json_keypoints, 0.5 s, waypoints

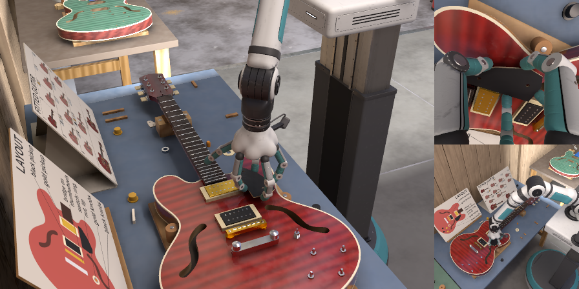R 467 413 90, 5 -1 -100, 54 84 2, 71, tips 0 -46 145, 44 -14 145, 33 47 146, -15 22 148, -112 -36 130. Base. Camera 855 1221 802, -29 -77 -56, -93 37 -3
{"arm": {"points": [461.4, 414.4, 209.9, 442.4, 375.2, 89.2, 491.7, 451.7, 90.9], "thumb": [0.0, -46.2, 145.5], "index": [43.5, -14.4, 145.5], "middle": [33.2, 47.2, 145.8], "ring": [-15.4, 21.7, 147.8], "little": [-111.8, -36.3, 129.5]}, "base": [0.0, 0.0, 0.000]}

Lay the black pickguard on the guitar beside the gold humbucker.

{"arm": {"points": [458.8, 412.4, 198.8, 445.0, 380.7, 77.8, 486.3, 444.1, 80.2], "thumb": [0.0, -43.1, 144.6], "index": [36.5, -9.5, 143.7], "middle": [30.9, 42.3, 145.3], "ring": [-8.2, 17.0, 144.6], "little": [-112.0, -36.4, 129.3]}}
